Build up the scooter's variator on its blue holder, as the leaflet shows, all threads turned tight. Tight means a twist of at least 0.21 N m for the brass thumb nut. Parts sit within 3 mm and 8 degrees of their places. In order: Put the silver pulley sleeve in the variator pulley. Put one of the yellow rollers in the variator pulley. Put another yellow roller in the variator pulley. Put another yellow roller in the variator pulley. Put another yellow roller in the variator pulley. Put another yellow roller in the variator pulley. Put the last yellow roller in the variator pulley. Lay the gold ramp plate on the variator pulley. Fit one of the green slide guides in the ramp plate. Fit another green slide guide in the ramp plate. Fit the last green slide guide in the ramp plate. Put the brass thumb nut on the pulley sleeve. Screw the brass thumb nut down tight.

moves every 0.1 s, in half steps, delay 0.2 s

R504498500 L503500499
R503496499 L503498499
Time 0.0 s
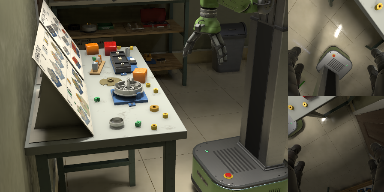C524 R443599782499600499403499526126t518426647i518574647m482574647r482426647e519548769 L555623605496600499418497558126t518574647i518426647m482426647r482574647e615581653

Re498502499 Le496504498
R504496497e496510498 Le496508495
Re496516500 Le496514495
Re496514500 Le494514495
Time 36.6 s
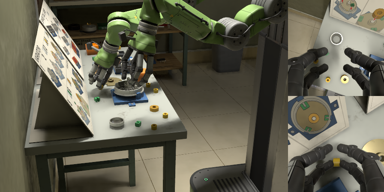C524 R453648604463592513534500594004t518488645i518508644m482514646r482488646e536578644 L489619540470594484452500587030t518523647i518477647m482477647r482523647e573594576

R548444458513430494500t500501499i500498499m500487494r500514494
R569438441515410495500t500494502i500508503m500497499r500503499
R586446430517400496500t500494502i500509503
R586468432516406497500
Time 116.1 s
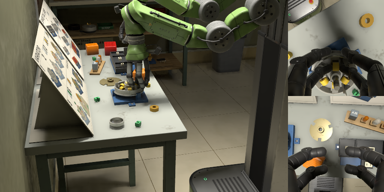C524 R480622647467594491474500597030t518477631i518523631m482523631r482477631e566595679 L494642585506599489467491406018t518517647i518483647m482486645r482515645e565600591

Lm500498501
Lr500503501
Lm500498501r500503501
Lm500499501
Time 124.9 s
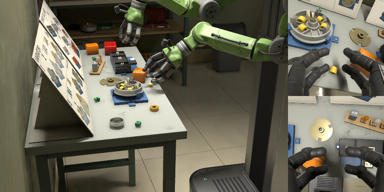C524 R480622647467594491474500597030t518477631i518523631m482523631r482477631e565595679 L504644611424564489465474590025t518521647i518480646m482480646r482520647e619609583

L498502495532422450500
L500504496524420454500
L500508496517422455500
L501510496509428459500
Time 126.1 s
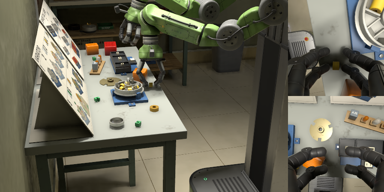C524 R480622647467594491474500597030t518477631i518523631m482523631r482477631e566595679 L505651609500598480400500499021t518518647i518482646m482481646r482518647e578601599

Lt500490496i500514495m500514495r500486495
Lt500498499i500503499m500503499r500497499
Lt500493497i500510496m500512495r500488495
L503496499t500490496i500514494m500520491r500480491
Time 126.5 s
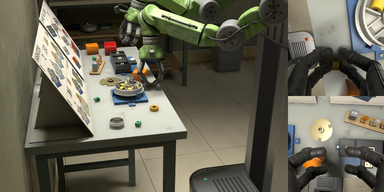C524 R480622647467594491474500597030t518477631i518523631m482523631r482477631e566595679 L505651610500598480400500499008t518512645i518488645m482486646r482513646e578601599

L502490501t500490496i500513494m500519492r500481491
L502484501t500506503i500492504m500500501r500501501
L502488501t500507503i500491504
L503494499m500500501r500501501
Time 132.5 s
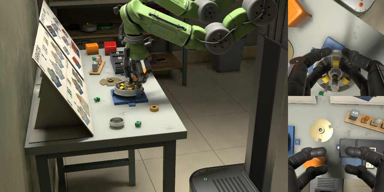C524 R479623646468594492476500597030t518477631i518523631m482523631r482477631e565596678 L492641595503600509565505424018t518517647i518483647m482482647r482517647e564602590

R445564447501524481500 L511470455496570511500t500506500i500494500m500495500r500505500
R444572446501526481500 L511478442492588514500t500505500
R447572448503526482500 L511480433490600515500
R455566455502524484500 L508482430488606515500
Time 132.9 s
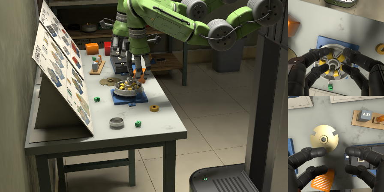C524 R469635637480598497491501600030t518477631i518523631m482523631r482477631e551594671 L493635589500600506531506405026t518521647i518479647m482478647r482521647e566598589

R468550466500518489500 L506482429485608511500
R479532481500510496500 L503482430481608510500
R492516493 L501480432479608509500
R500504500499502502500 L497480435479608509500
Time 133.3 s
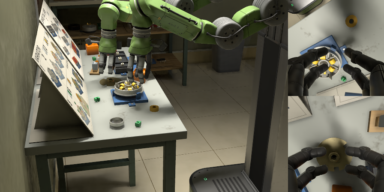C524 R460648629491600501506500600030t518477631i518523631m482523631r482477631e536588663 L494631574492600501458497409030t518523647i518477647m482476647r482523647e570596585

L497480437476608508500
L493480440474606505500
L492480441471606504500
L491480445470606501500
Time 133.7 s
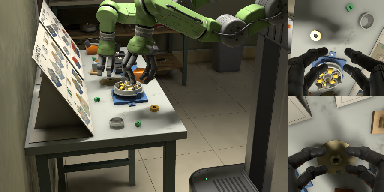C524 R459649628491600501507500600030t518477631i518523631m482523631r482477631e534587662 L493627560484599494408483465030t518523647i518477647m482476647r482523647e573593582

L493482450470602501500
L494482455468598499500
L495484457467596498500
L498488461467590498500
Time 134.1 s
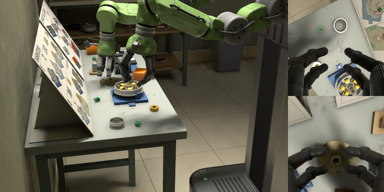C524 R459649628491600501507500600030t518477631i518523631m482523631r482477631e535587662 L490624548477597489410483540030t518523647i518477647m482476647r482523647e573590580

L498492471473570498500
L500496483482546497500
R502498501 L501496492492522499500
L503498499
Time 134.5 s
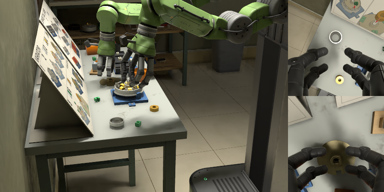C524 R459649628491600501507500600030t518477631i518523631m482523631r482477631e535587662 L489622541471594484446498584030t518523647i518477647m482476647r482523647e575589578

hold
hold
hold
hold
hold
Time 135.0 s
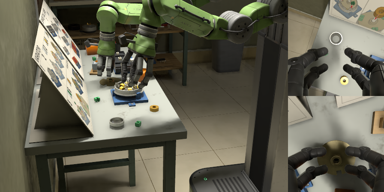C524 R459649628491600501507500600030t518477631i518523631m482523631r482477631e535587662 L489622540470594484451500587030t518523647i518477647m482476647r482523647e575589578

L501496503
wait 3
R501506503
R501516503
R502528501
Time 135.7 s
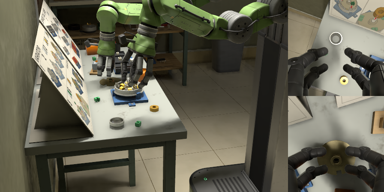C524 R459649628491600501507500600030t518477631i518523631m482523631r482477631e535587662 L489622540470594484451500587030t518523647i518477647m482476647r482523647e575589578

R504536501
R504532501
R502522501
R502510501
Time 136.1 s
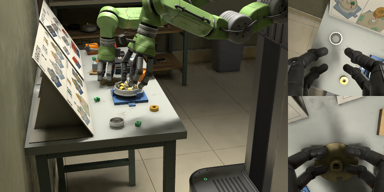C524 R459655628491600501507500600030t518477631i518523631m482523631r482477631e534588662 L489622540470594484451500587030t518523647i518477647m482476647r482523647e575589578

Rm500501500r500499500
hold
R503506503t500502500i500497500m500498501r500502501
Rt500505500i500495500m500496501r500504501
Ri500495500
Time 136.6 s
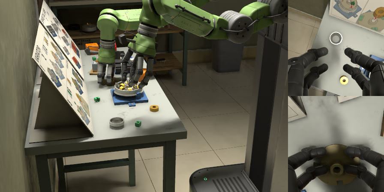C524 R459657628491600501507500600030t518477631i518523631m482523630r482478629e534589661 L489621540470594484451500587030t518523647i518477647m482476647r482523647e575589578

Rt500504500i500495500m500499501r500504501
Rt500503500m500502501r500504501
Rt500498500i500499500m500500501r500500501
R503506503500500500500t500501498i500494497m500494498r500505498
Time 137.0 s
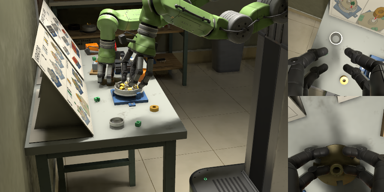C524 R459657628491600501507500600020t518482631i518518631m482520630r482481630e534589661 L489621540470594484451500587030t518523647i518477647m482476647r482523647e575589578

Rt500506495i500487492m500485494r500512494
Rt500512492i500481488m500479489r500519489
Rt500509494i500486491m500481490
Rt500503499i500495498m500483492r500517492
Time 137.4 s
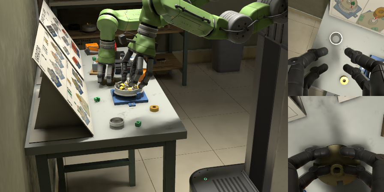C524 R459657628491600501507500600011t518484629i518511628m482519629r482483629e534589661 L489622540470594484451500587030t518523647i518477647m482476647r482523647e575589578

Rt500499502i500501502m500486494r500513494
R503502503t500494506i500512508m500497502r500502502
R503496503i500512507m500496502
R503492503t500496503m500495502r500502502
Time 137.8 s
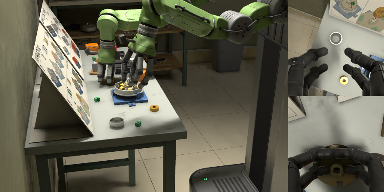C524 R459657628491600500507500600000t518489626i518504624m482519629r482483629e534589662 L489621540470594484451500587030t518523647i518477647m482476647r482523647e575589578

R504490501r500503501
R504486501m500494500r500505500
Rm500494499r500506499
Rm500494498r500507498
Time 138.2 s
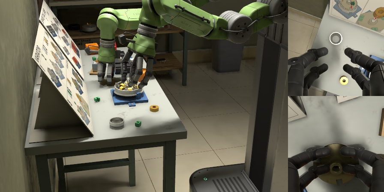C524 R459656628491600501507500600014t518484630i518515631m482518633r482481633e534589662 L489622540470594484451500587030t518523647i518477647m482476647r482523647e575589578

Rm500493497r500507497
Rm500493496r500507496
R502496501m500492495r500508495
R503490497500494500500
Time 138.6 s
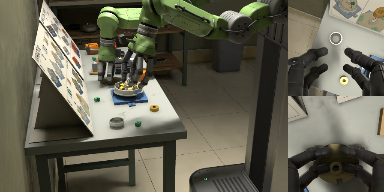C524 R459655628491600501507500600015t518484630i518515631m482518633r482481633e535589662 L489621540470594484451500587030t518523647i518477647m482476647r482523647e575589578

R507480488500488500500m500492495r500509495
R515464472501474498500m500492495r500509495
R524452454501458498500m500491494r500509494
R534442434501444498500r500510494
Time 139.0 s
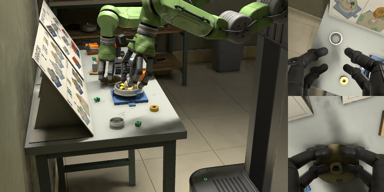C524 R460652626491600500501500600015t518484630i518515631m482518632r482482632e535588661 L489622540470594484451500587030t518523647i518477647m482476647r482523647e575589578

R544442418499434497500
R549446412499430497500m500490495
R550452408500430500500r500510495
R553458407500432500500m500489494r500511494
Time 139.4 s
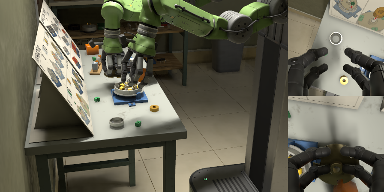C524 R467641611493600497460500592015t518484630i518515631m482518631r482482631e536584656 L489622540470594484451500587030t518523647i518477647m482476647r482523647e575589578

R553464407498432499500
R547482422498442499500m500488494
R538496440497454501500r500512494 L503498503
R526506465498472499500
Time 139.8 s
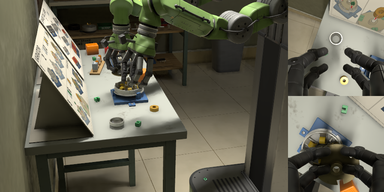C524 R477634592495600494422500562015t518484630i518515631m482518631r482482631e539578647 L489622540470594484451500587030t518523647i518477647m482476647r482523647e575589578

R515508484498486499500m500487494
Rr500513494
hold
Rm500486494
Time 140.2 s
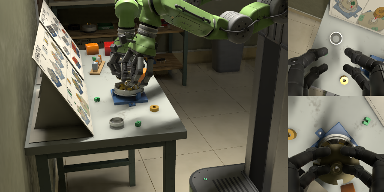C524 R482636584496600493412500547015t518484630i518515631m482518631r482482631e540577643 L489622540470594484451500587030t518523647i518477647m482476647r482523647e575589578

Rm500486493
R501498503m500485493r500514493
R501502503500504500500
R501504503503508499500r500515493
R501506503
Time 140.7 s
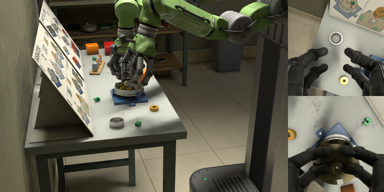C524 R482636584496600492412500547015t518484631i518515631m482518631r482482631e540577643 L489622540470594484451499587030t518523647i518477647m482476647r482523647e575589578

R501506503500502500500m500484492
R501510503r500516492
R501510503
R503510503
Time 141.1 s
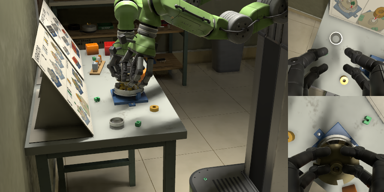C524 R481638584496600493414500550015t518484631i518515631m482518631r482482631e540577642 L489622540470594484451500587030t518523647i518477647m482476647r482523647e575589578

R503508503m500483492r500517492
R503508503m500483491
R501508503
R501510503r500518491
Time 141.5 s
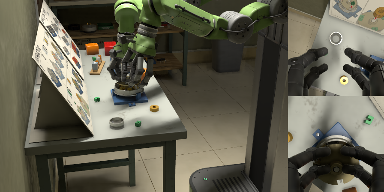C524 R481640585496600493414500550015t518484631i518515631m482518631r482482631e540578642 L489622540470594484451500587030t518523647i518477647m482476647r482523647e575589578

R503510503m500482491
R503508503m500482490
R501504503r500518490
hold
